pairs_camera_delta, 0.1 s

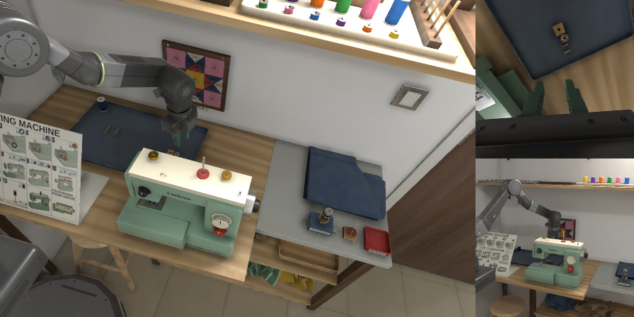R -184 -64 955, -11 58 80, 56 -63 53, 32. Base. Camera 892, 12 -63 -77

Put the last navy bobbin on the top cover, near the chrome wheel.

position x=-20 y=-1 z=+61 rotation rx=-0.7 ry=-7.4 rz=-8.8 | base forward=+0 left=+0 turn_left=+0.0
